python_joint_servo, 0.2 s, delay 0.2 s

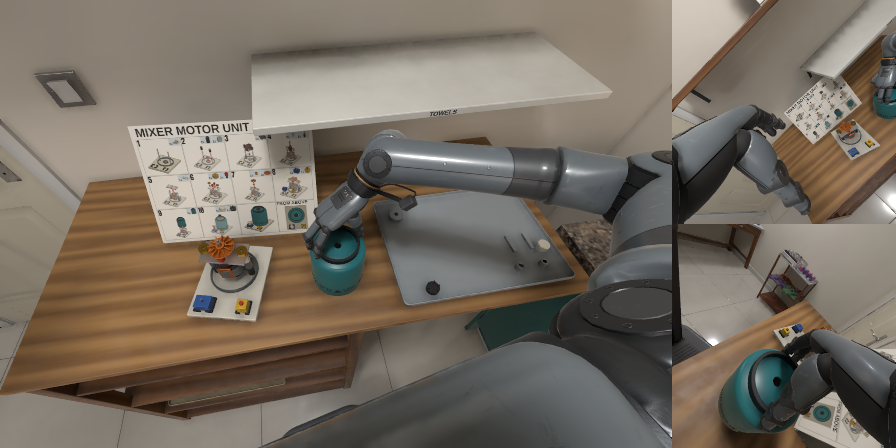R joints 38 70 -53 118 99 -57 -51, 455 -149 1045, 0 -1 -100, -8 100 -1, 89, tips 16 -7 124, 28 99 125, 6 99 124, -13 40 60. L joints 16 87 43 125 109 -104 25, 391 327 1483, 0 1 -100, -94 34 0, 96, tips 17 13 122, 29 -106 123, 6 -107 125, -18 -107 121. Torso joints 846. Base. Head -20 54. Camera 120 -25 1591, 56 -20 -80, -34 -94 0
right.servo_j([0.666, 1.221, -0.923, 2.062, 1.732, -0.989, -0.886])
right.gripper.move(0.089)
right.move_thumb(0.016, -0.007, 0.124)
right.move_index(0.028, 0.099, 0.125)
right.move_middle(0.006, 0.099, 0.124)
right.move_ring(-0.013, 0.040, 0.060)
left.servo_j([0.282, 1.521, 0.744, 2.185, 1.897, -1.810, 0.444])
left.gripper.move(0.096)
left.move_thumb(0.017, 0.013, 0.122)
left.move_index(0.029, -0.106, 0.123)
left.move_middle(0.006, -0.107, 0.125)
left.move_ring(-0.018, -0.107, 0.121)
torso.move(0.846)
base.move(0.000, 0.000, 0.000)
head.move(-0.343, 0.935)

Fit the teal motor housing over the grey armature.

right.servo_j([0.710, 1.256, -0.877, 2.099, 1.789, -1.033, -0.847])
right.gripper.move(0.075)
right.move_thumb(0.018, 0.017, 0.127)
right.move_index(0.027, 0.086, 0.127)
right.move_middle(0.006, 0.085, 0.124)
right.move_ring(-0.013, 0.041, 0.058)
left.servo_j([0.279, 1.517, 0.747, 2.188, 1.895, -1.813, 0.444])
